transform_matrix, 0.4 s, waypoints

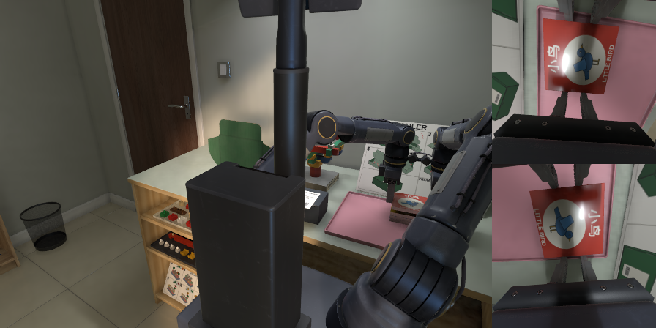R 591 -217 68, 0 1 -100, 100 9 0, 25. L 580 -88 67, 0 -1 -100, -100 -9 0, 24. Base. Camera -450 -206 579, 76 53 -37, 56 -83 -4
right matrix: -0.088 0.996 -0.002 0.591 0.996 0.088 0.015 -0.217 0.015 -0.001 -1.000 0.068; gripper: 0.025
left matrix: 0.091 -0.996 0.000 0.580 -0.996 -0.091 -0.009 -0.088 0.009 0.000 -1.000 0.067; gripper: 0.024
base: 0.000 0.000 0.000

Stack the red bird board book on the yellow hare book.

right matrix: -0.091 0.996 -0.001 0.590 0.995 0.091 0.034 -0.209 0.034 0.002 -0.999 0.060
left matrix: 0.089 -0.996 0.003 0.579 -0.996 -0.089 -0.030 -0.093 0.030 0.000 -1.000 0.060
